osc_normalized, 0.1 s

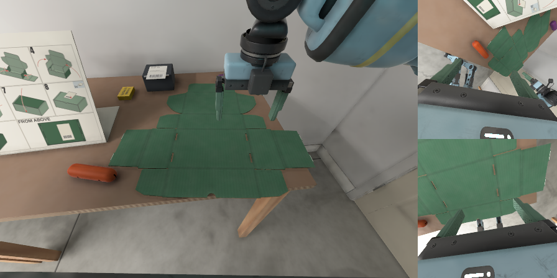R 490 -79 151, 0 0 -100, 1 -100 0, 110. L 400 425 231, 19 -51 -84, 48 -70 53, 110. Base. Camera 216 1 374, 66 1 -75, 1 -100 0

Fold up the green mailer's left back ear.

[0.000, 0.000, 0.000, 0.000, 0.000, 0.000, -1.00, 0.040, -0.112, -0.031, 0.018, 0.013, -0.062, -1.00, 0.000, 0.000, 0.000]
